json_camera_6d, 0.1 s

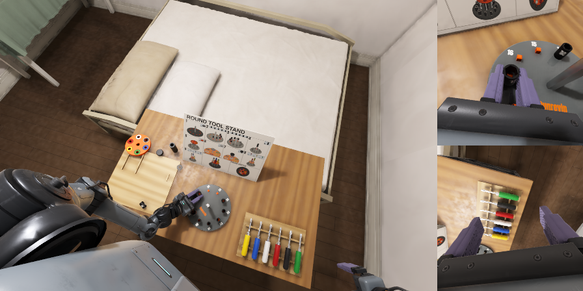R 401 429 577, 0 36 93, 12 93 -36, 94. L -102 248 952, 66 -29 70, 62 73 -29, 24. Base. Camera 1012, 0 -36 -93
{"right": {"position": [0.401, 0.429, 0.577], "rotation": [0.992, -0.114, 0.045, 0.123, 0.926, -0.358], "gripper": 0.094}, "left": {"position": [-0.102, 0.248, 0.952], "rotation": [0.424, -0.621, -0.659, 0.623, 0.728, -0.285], "gripper": 0.024}, "base": [0.000, 0.000, 0.000]}

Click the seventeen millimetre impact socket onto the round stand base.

{"right": {"position": [0.401, 0.429, 0.577], "rotation": [0.992, -0.114, 0.045, 0.123, 0.926, -0.357], "gripper": 0.094}, "left": {"position": [-0.102, 0.248, 0.953], "rotation": [0.423, -0.621, -0.660, 0.623, 0.728, -0.286], "gripper": 0.036}, "base": [0.000, 0.000, 0.000]}
